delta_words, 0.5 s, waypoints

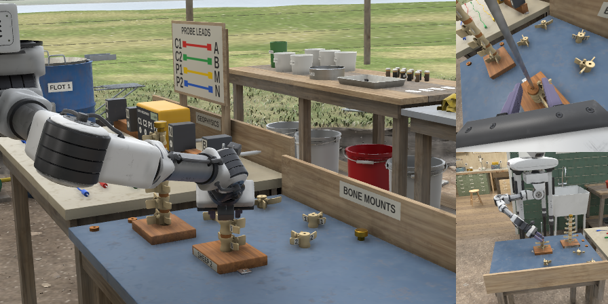R -18 440 1482, -2 59 81, 100 1 2, 40. Base. Camera 546, -1 21 98, 100 3 0

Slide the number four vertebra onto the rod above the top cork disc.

R right 13 up 29 near 44 tipnear 1 B500500500
